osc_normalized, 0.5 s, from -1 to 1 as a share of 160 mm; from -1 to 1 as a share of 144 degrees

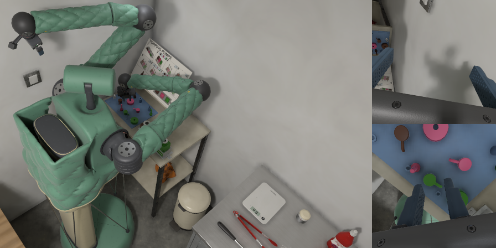R 485 299 141, 16 11 -98, 82 -57 7, 29. L 8 366 748, 23 51 -83, -12 86 50, 110. Base. Camera -418 -879 1713, 52 38 -76, 72 -68 15

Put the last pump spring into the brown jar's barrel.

[0.056, 0.689, -0.089, 0.003, 0.021, 0.138, 0.46, 0.000, 0.000, 0.000, 0.000, 0.000, 0.000, -1.00, 0.000, 0.000, 0.000]
